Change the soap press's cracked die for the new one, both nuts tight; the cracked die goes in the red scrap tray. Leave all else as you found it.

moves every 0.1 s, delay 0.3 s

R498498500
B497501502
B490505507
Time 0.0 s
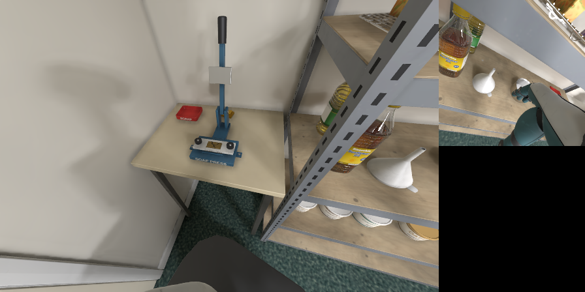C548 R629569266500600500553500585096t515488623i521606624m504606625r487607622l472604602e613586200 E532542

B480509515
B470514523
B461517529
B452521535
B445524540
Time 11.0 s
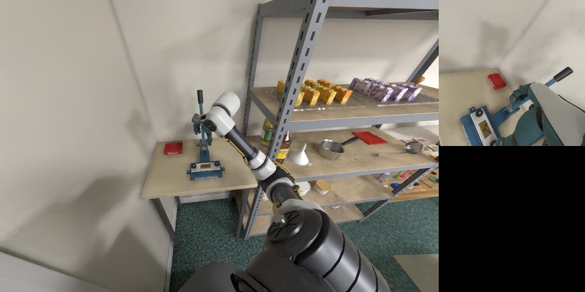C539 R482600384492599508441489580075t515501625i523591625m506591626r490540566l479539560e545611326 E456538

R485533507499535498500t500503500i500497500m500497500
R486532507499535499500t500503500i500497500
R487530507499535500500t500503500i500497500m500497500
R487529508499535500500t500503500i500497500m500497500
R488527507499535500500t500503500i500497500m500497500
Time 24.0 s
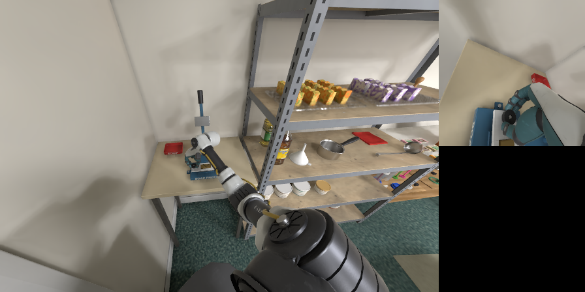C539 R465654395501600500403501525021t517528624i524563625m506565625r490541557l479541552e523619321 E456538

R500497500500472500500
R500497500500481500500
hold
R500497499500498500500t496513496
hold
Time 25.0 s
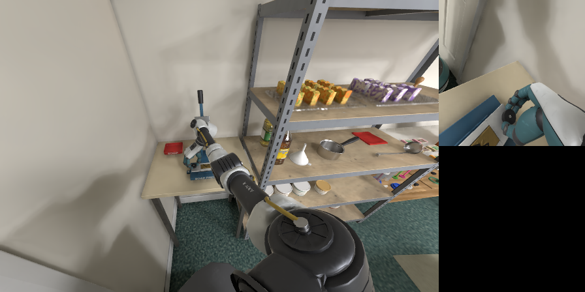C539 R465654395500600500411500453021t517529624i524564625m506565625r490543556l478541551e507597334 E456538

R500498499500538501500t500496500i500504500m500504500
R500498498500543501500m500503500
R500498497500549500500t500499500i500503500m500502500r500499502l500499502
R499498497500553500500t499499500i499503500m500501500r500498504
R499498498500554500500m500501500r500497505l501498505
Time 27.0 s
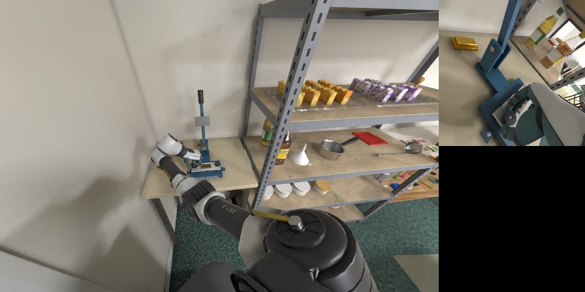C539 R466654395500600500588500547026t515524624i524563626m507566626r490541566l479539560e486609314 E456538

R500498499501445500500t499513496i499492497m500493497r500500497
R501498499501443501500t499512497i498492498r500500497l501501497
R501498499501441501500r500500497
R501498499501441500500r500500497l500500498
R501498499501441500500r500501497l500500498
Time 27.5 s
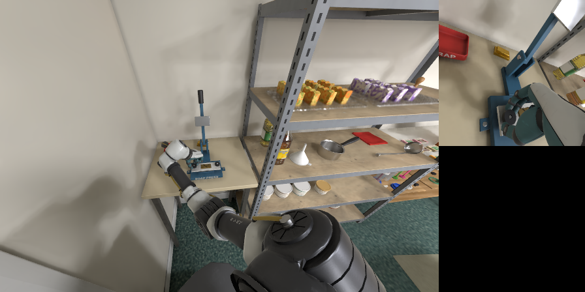C539 R465654395500600499540501592021t516527624i524563625m506565625r490540562l479539557e497624305 E456538

R501498499500441500500
R501498499500442501500i499493498r500501498l500501498
R501498500500442501500
R501498500500444501500
R501497500500447501500r499501499l500501499
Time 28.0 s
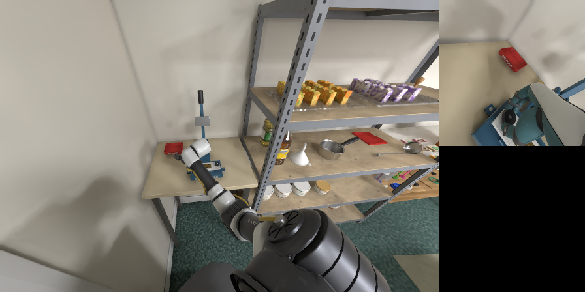C539 R465654395500600500444500583021t516527624i523563625m507564625r490541558l479540553e518628309 E456538

R501497500500452501500
R500498501500455501500
R500498501500460501500
R500497500500467501500
R500497500500474500500t498510497i499494498m499495498
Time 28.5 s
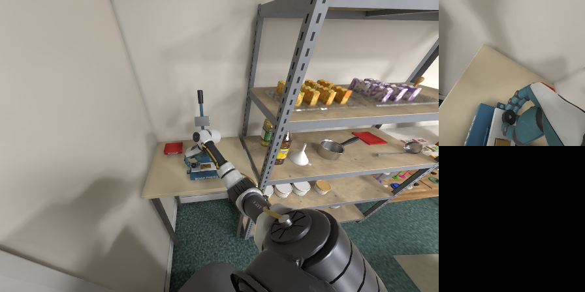C539 R465654395500600500400500506022t516527624i524563625m507564625r490542556l478542551e521616324 E456538

R500497500500490500500t499504499i500498499m500498499
R500497500501508500500t500499500i500501500m500501500
R501497500501524500500t500497500i500503500m500503500
R501497499500533500500t499495500i499504500m500505500
R500498498500537501500
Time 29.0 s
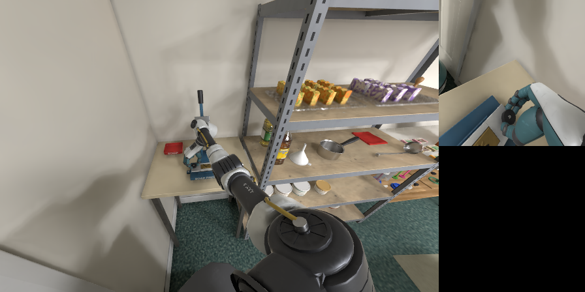C539 R465654395500600499410500457022t518527624i524564625m506564625r490542556l478542551e508599333 E456538

R500498497500542501500t500499500
R500498497500548500500i500503500m500501500r500500501l500500501
R499498498500552500500t499500500m500501500r500499502l501498503
R498499498500554500500t498500500m500502500r500498506l501498505
R499499499500556500500r500499504l500499504
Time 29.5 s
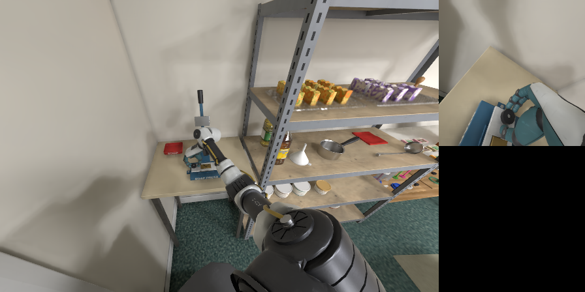C539 R465654395500600500401500510032t517522624i523569625m507570625r490542556l478542551e522616323 E456538

R499499499500558500500m500501501
R500498499500559500500r500500502l500500502
R499498498500559499500
R499499499499558499500r500500502l501500502
R499499499499559499500r500500502
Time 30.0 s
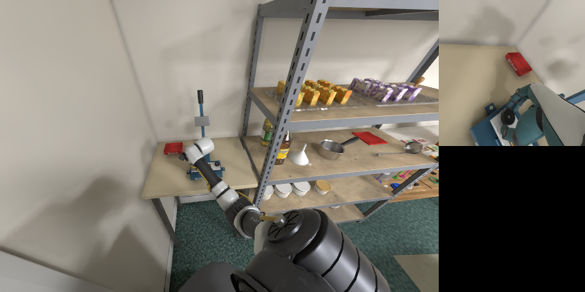C539 R465654395499600500449500586034t516522624i524571625m507572625r490541561l478540556e518628309 E456538

R500498499500558499500t499504501i500495500m500494500r500500503l501499502
R499498498500557499500
R499498498499553499500t500504500i500495500m500494500
R500497498499546499500t500506500i500495500m500494500
R501497498499529499500t500506499i500495500m500499499
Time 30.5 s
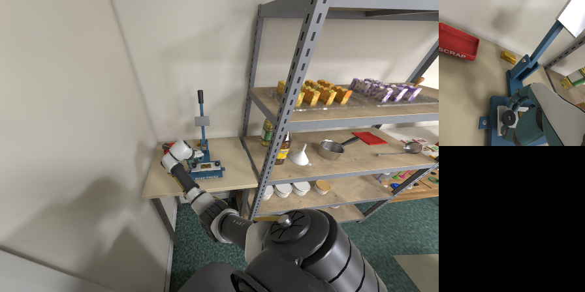C539 R465654395498600500545501589032t515523624i524570625m507570626r490541565l479539559e497623306 E456538

R500497498500502499500t501502500i500499500m500497499
R500498498500477500500t502508498i499497499m499495498r500500499l500501499
R500498498500459500500t503514496i499494498m499492497r500500497l500500497
R500498499500450500500t502517495i499491497m500491497l501500497
R500498499501445500500r500500497l501500497
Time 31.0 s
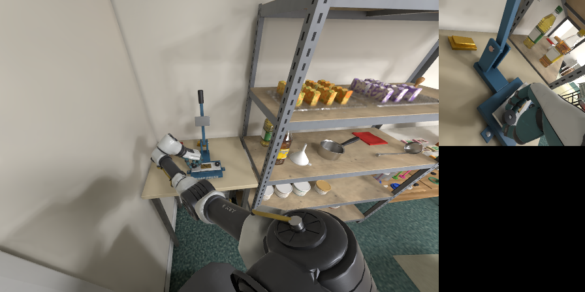C539 R466654395500600500587500549024t514526625i524565626m507566626r490540566l479539560e486609313 E456538

R500498499501443501500t500514497i499492498m500493498r500500497l501501497
R500498499501442501500t500512497i499494498m500494498
R500498499500442500500t500513496r500500497l500500498
R500498499500442500500t500515496i499493498l500500498
R500498499500442500500t500517495i499492498m500493497r500501497l500500498
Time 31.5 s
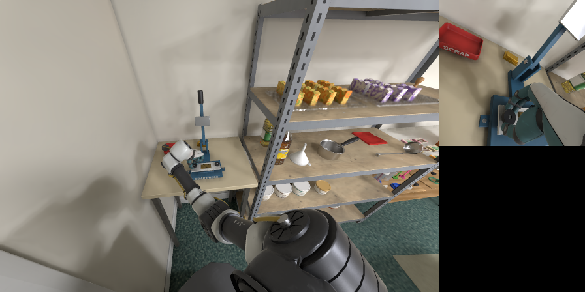C539 R465654395500600500522500598022t516527625i524564625m506564626r490540562l479539556e501626305 E456538

R500498499500442501500t500518495l500501498
R500498499500442501500r500501498
R500498499500445501500r500501498l500501499
R500498499500447501500i498491497l500501499
R500497499500452500500
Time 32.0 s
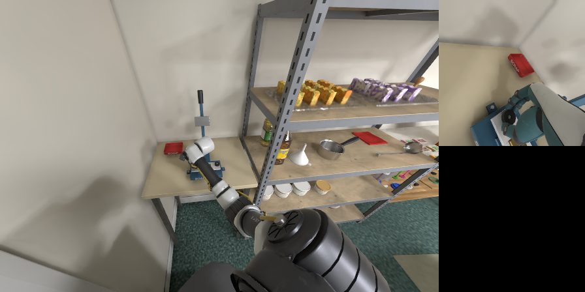C539 R465654395500600500430500571022t516527624i524564625m507564625r490541558l479540552e521627312 E456538

R500498500500455500500t499517495r499501499
R500498500499459500500
R500497499499466500500
R500497499499473500500
R500497499500483500500
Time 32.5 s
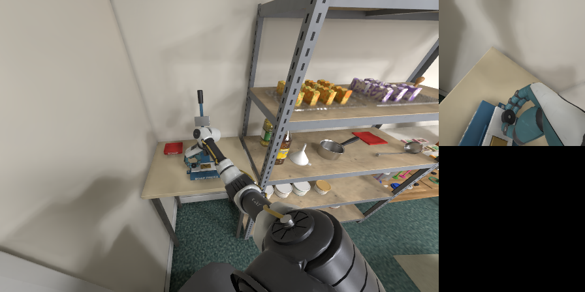C539 R465654395500600501400500492021t516527624i524564625m507563625r490542556l478541551e518613326 E456538

R500497498500492500500
hold
hold
R500497499500508499500t498510498i499494499m500496499
R500497499499517499500t500502500i500499500m500499500
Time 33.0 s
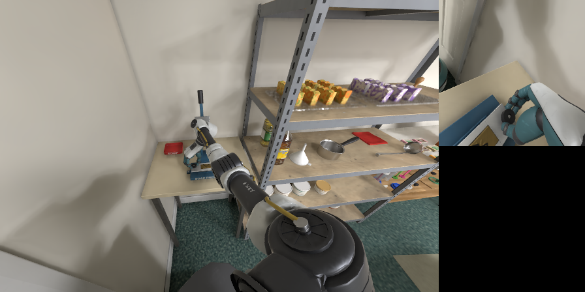C539 R465654395499600500411499454021t516528624i524565625m507563625r490543556l478542551e507597334 E456538

R501497499499526499500t500498500i500502500m500502500
R501498498499533500500t500497500i500504500m500504500
R500498497500538500500t500495500i500506500m500508500r500499501l500499501
R500498496500543500500t500495500r501497503
R500498497500549500500t500498500m500503500r500499506l501498505
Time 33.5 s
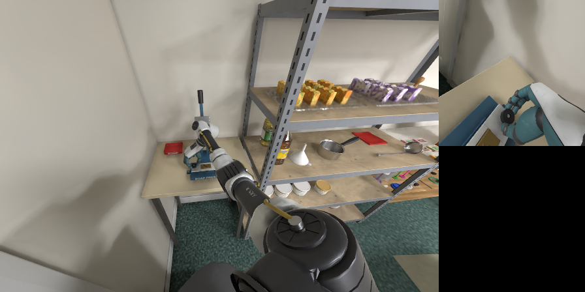C539 R465654395500600500404500472024t516526625i524566626m507564626r490543556l478542551e513606330 E456538

R499499498500553500500t499500500i499500500r500499504l501499504
R499498499500554500500r500500503l501498504
R499498499500556500500r500501504l500500504
R499498499500557500500r500501504
R499499498500559500500r500500502l501500502
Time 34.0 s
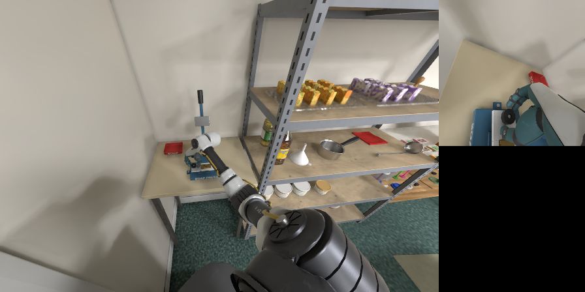C539 R465654395500600500411500546035t516522625i524572626m507572626r490540561l478539555e524623317 E456538

R499498498500558499500r500499501l501500501
R500499498499559499500r500499501
R499498499499558499500t500502500i500498500m499498500
R499499499499558499500t500506500i500494500m499494500
R499498499499557498500t500506500i500494500
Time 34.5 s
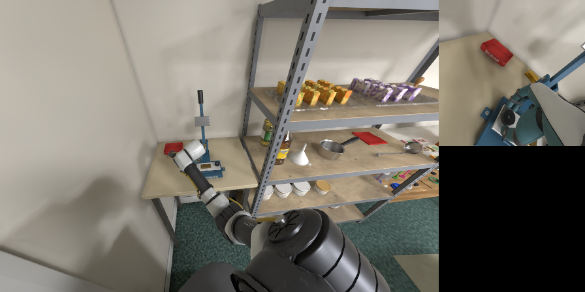C539 R465654395499600500490500599034t515522625i523571626m507571626r490541565l479539559e509629305 E456538

R500498498499553498500t500506500i500494500m500494500
R500497498500545499500t500500499i500494500m500494500
R501497498t500502499i500498499m500498499
R501497498500499500500t501508498i500497499m500496498
R500498497500474500500t502515497i499495498m500494497r500500497l500500498
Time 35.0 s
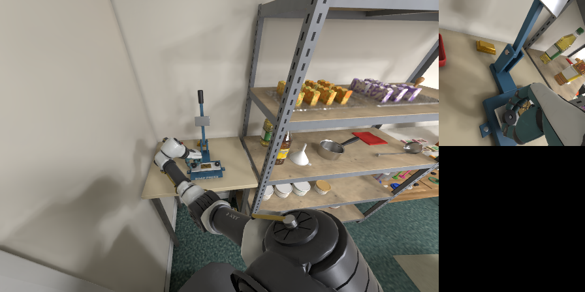C539 R465654395499600500576501565024t515527625i523565626m506567626r490540566l479539559e489615310 E456538

R500498497500457500500t502518495i499493497m500491496
R501498498500447500500r500500497l501500497
R501498499500444500500t499515496i499491498r500500497
R501497499501442500500t498515496l501501498
R501497499501441500500r500500497l500500498
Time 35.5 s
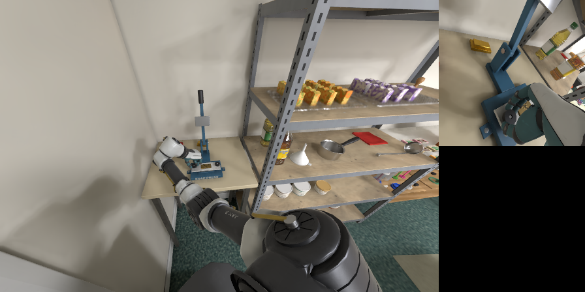C539 R465654395499600500570501572021t517529624i524564625m506565626r490540564l479539558e491617309 E456538

R501498499501441501500
R500498500501441501500t497516495i498492497r500501497l500500498
R500498500500441501500
R501497500500441500500
R501497500500442501500i499493498r500501498l500501498
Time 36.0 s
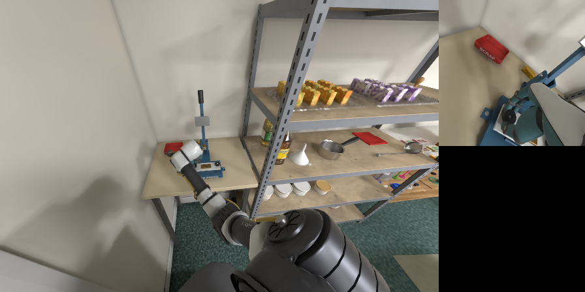C539 R465654395500600500479500598020t517528624i524563626m507565625r490540560l479539554e511629306 E456538

R501497500501444501500
R501497500500447501500
R500497501500452501500r499502499l500501499
R500497501500456501500
R500497501500461501500
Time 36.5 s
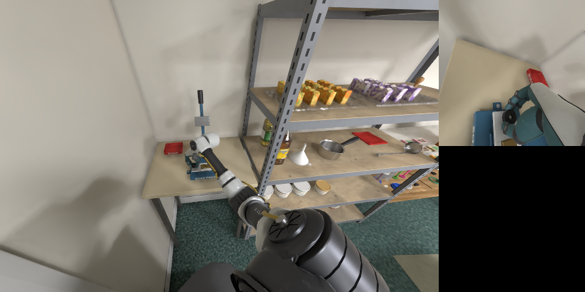C539 R465654395501600500407501536020t517529624i524563625m507565625r490541557l478540552e524621319 E456538

R500497501500467501500
R499497500500476501500t497512497i499494498m500494498
R499497500500493500500t499504499i500498499m500498499
R499497500500510500500t500499500i500501500m500501500
R500497500501524500500t499497500i500503500m500503500
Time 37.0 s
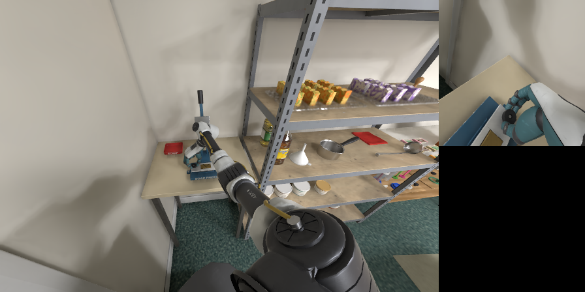C539 R465654395500600500406500466020t517529624i524563625m507565625r490543556l478541551e511604331 E456538

R500497499500533500500t499495500i499505500m500505500
R500497498500537501500t498494500i499507500m500506500r500498504l500499504
R500498498500543501500t499497500i499505500m500503500r500499504l500499503
R500498498500548500500t499499500i500502500r500498507l501498505
R499498497500553500500r500500504l501500503
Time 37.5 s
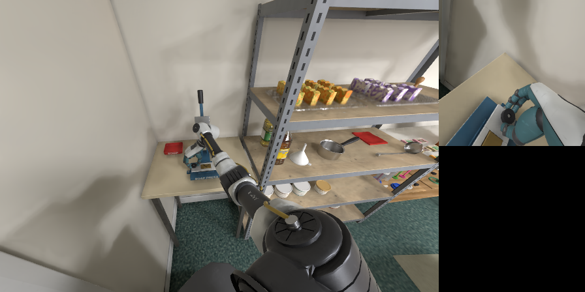C539 R465654395500600500401500484028t517525624i525568625m507569626r490543556l478541551e516610328 E456538

R499498498500554500500i500499500r500500503l500500503
R498499498500556500500r500500502l500500502
R499499499500558500500r500500502
R499499499500558500500r500500502l501500501
R500499499500559499500l501500501
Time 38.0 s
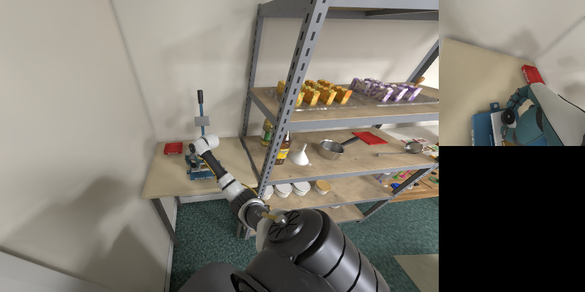C539 R465654395500600500421500562035t516522624i524572625m507572626r490541563l478540557e523625314 E456538

R499498499499559499500r500499501
R499498498499558499500t499501500i500498500m499498500l500499501
R499498498500557499500t499505500i500495500m499494500
R500499498499557498500i500495500
R500498499499552499500t500505500i500494500m500494500
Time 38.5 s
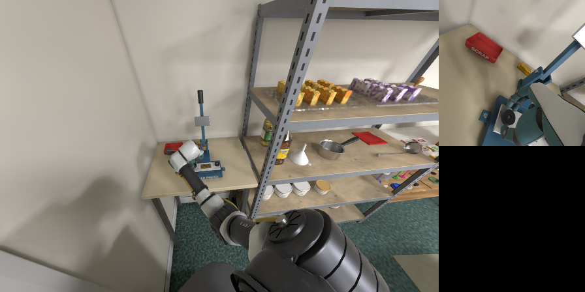C539 R465654395499600500510500600035t516522624i524571625m507572626r490541566l479540559e504628305 E456538

R500497499500545499500t501500500i500494500m500494500
R501497498500526499500t501500500i500494500m500499500
R500497498500499499500t501504499i499499499m500497498
R500498497500474500500t500511498i499498499m500495498r500500499l501501499
R500498497500457501500t500513497i499496498m500493497r500500497l501501497
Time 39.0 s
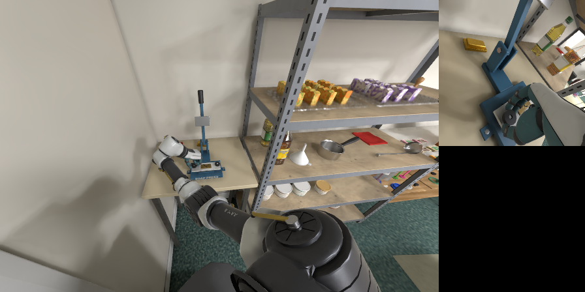C539 R465654395499600500584501553024t514525625i524564626m506565626r490540566l478539559e487611313 E456538

R500498498500448500500i499494498
R501498499500443500500t499512497i499493498m500492497r500500497l501500497
R501498499501441500500t499514496i499493498m500492497r500500497
R501498499501441500500t499515496i499492498m500491497l500500498
R501498499501442500500r500500497l500500498
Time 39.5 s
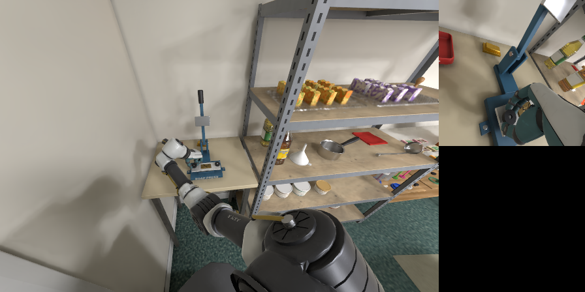C539 R465654395499600500556501583021t516528624i524563625m506565625r490540563l479540557e494621307 E456538

R501498499500442500500t498515496l500500498
R501498499500442501500r500501497l500501498
R501498499500441501500
R501498500500442501500
R501498500500444501500t498516495i499493498r500501499l500501499
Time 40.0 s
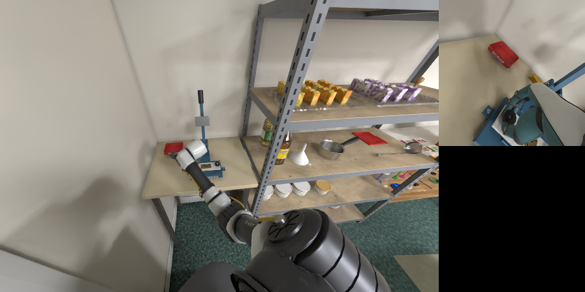C539 R465654395500600500460500592021t516528624i524563625m507564626r490540559l479540554e515629307 E456538

R501497500500448501500
R501497500500452501500
R500498501500455501500r500501499
R500498501500461501500
R500497501500468501500
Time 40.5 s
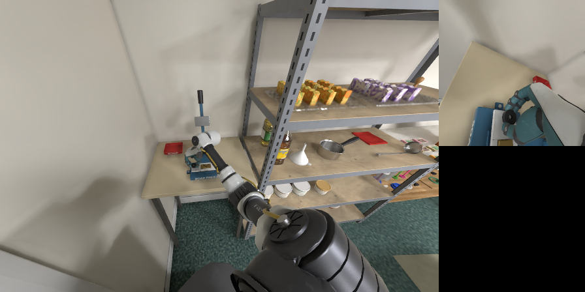C539 R465654395500600500402500520021t515528624i524562625m507564626r490541557l478541552e523618322 E456538

R500497500500474500500
R499497500500484500500
hold
hold
hold
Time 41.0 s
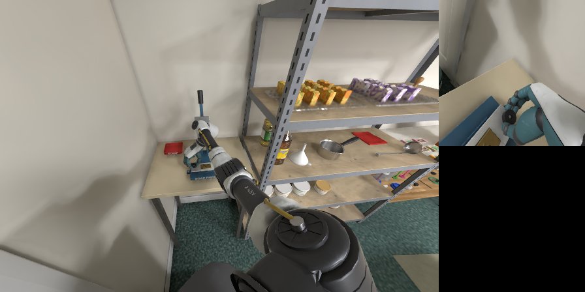C539 R465654395500600500409500459021t515528624i525563625m507565626r490542556l478541551e509600333 E456538

R499495500
R499493500
hold
hold
hold
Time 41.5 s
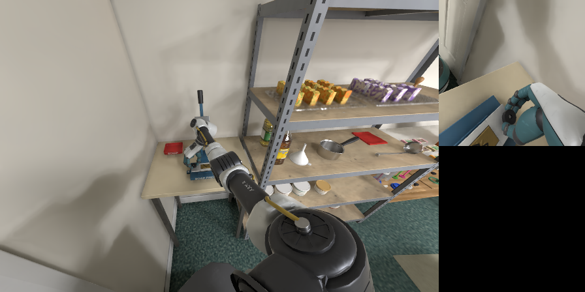C539 R465654395500600499412500453021t515528624i525563625m507565626r490542556l478541551e506596334 E456538

R499493499
R499490500t498515496r499501499
R500485500
R500480499
R502475498501503500500
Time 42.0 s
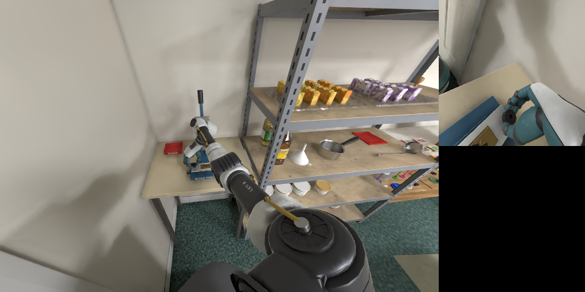C539 R465653395500600499412500453021t515528624i525563625m507565626r490542556l478541551e507597334 E456538

R505475495500507500500t501513497i499496499l500500499
R510477492500514500500t501510498i499497499m499492497
R514481489500520500500t502511497
R520486490500525500500t502512497
R524490494499530501500t502514497i499496499
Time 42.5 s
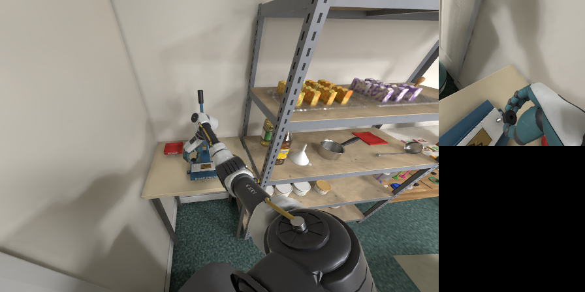C539 R466643394500600500409500459021t512527624i524562625m507565626r490543556l478542551e511600333 E456538

R528495501499533501500t502515496i499495498m500491496
R530500507499534500500t502516496i499494498m500490496
R531505516500534500500
R531510523500534500500t501511497i499497499m499493497
R531515530500534500500
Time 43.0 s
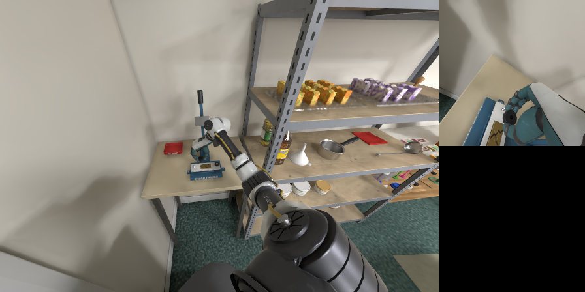C539 R478639392500600500400500506021t513528624i524562625m506565626r490543556l478542550e535613327 E456538

R530520534500534500500t502512497i499496499m500492497
R527523539500534500500t502514496i499495498m500491496
R524527543500534500500t502516496i499494498m500490496
R520529544501533499500
R516530541501530499500
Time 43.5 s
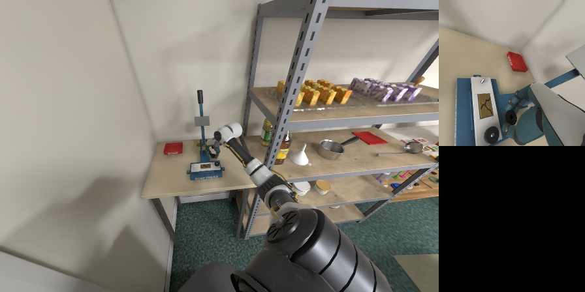C539 R493646406499600499420500560021t514528624i524562625m506565626r490543556l478542550e548614323 E456538

R510526532501523499500
R505522522501516499500
R501516511501509499500
R500510503
R500504499
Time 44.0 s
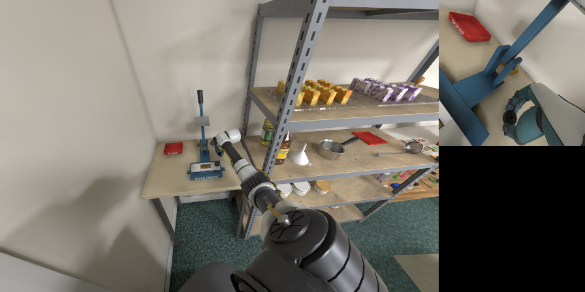C539 R502661426499600499458500591021t514528624i524562625m506565625r490543556l478542550e534613326 E456538

Rt501511497i500497499m500493497
hold
hold
hold
hold
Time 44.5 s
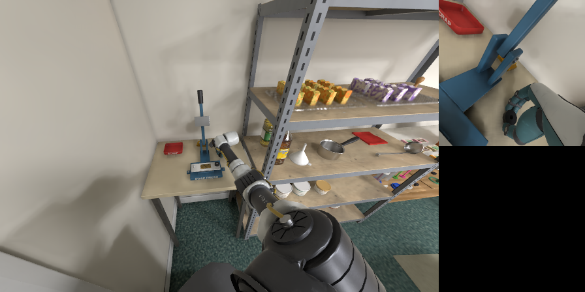C539 R502665429500600500463500593021t514528624i524562625m506565625r490543556l478542550e528612328 E456538

R499497497
R499497496
hold
R500497498
hold
hold
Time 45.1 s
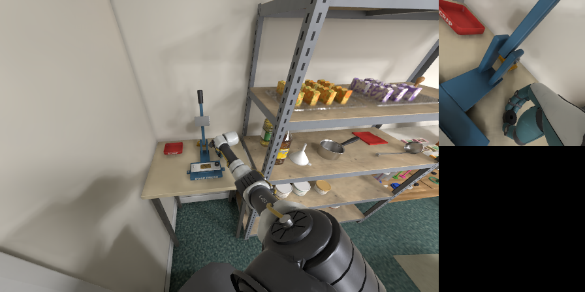C539 R502665428500600500463500593021t514527624i524562625m507565625r490543556l478542550e529612327 E456538

Rt501509498i499497500m499494498
Rt501504499i500499500m500497499
Rt500499500i500501500m500501500
Rt500497500i500503500m500503500
Rt500496500i500505500m500505500
Rt500491500i500510500m500510500r500498504l501499503
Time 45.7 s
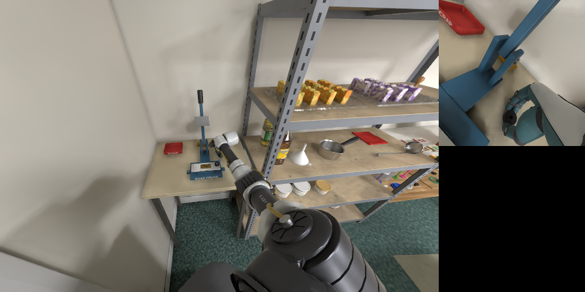C539 R502665428500600500463500593022t514527624i524563625m506565625r490543556l478542550e529612327 E456538

Rt501494500i500509500m500507500r500499504
Rr500498507l501498506
Rr500500504l500499503
Rr500500503
Rr500500502l500500502
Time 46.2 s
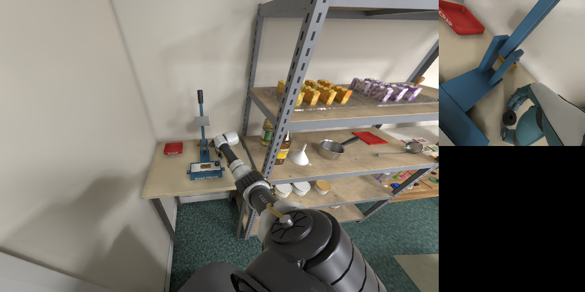C539 R502665428500600500463500593041t514519624i524574625m506575626r490542559l478540553e529612327 E456538

R500495498r500500502
R500491498500501500500r500500502
R500484497500504500500l501500502
R500479495500507500500r500499501
R499477491500515500500
R499478488500522500500i500501500r500499501
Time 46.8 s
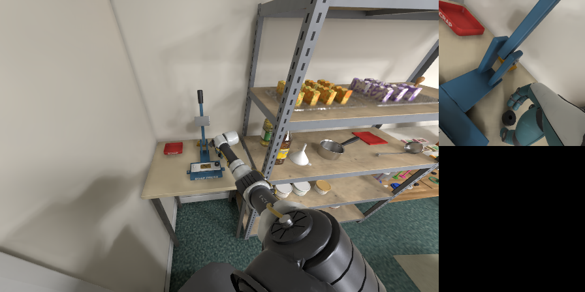C539 R502664428500600500464500593042t515518624i524575625m506575626r490541565l478539558e529612327 E456538

R497480484500528500500
R497482481500531500500
R496484478499533500500
R496485476499533500500
R496486475500533500500
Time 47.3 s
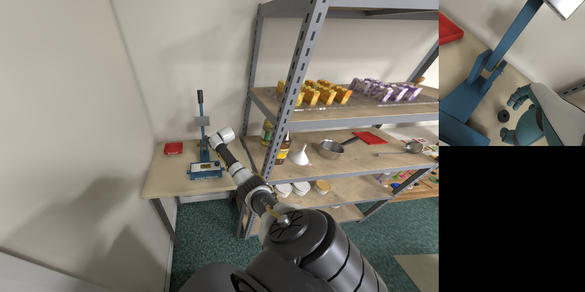C539 R501654424499600500492500600042t515518624i524575625m506575625r490540566l479539559e530616324 E456538

R496488474500533499500t500499500m500501500
R496490474499533499500
R496491475499533500500
R496494476499533500500
R496496477499533500500
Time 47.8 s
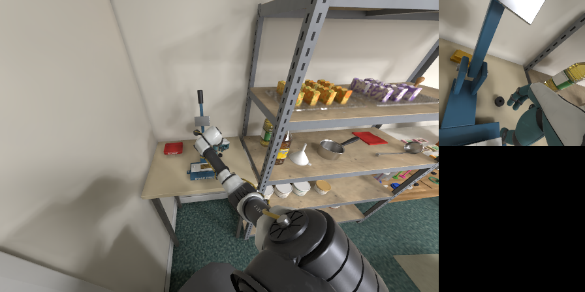C539 R500648413499600501547500588042t515518624i524576625m506575626r490540566l479539560e521620319 E456538

R496499480499532500500
R497500483499530499500
R498501487499524499500
R499500492500516500500
R500500495500508500500
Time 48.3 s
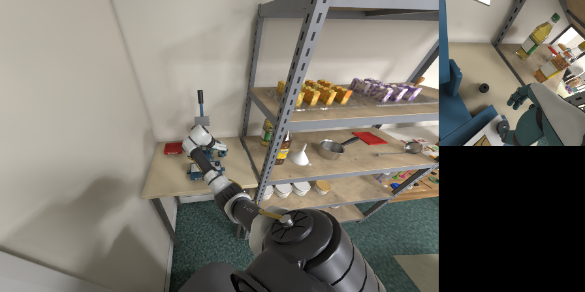C539 R498645402499600501587501549043t515517624i524576625m506576626r490540566l479539560e510618319 E456538

R500499497500503500500
hold
hold
R500500499t500501500m500499500
R500502499
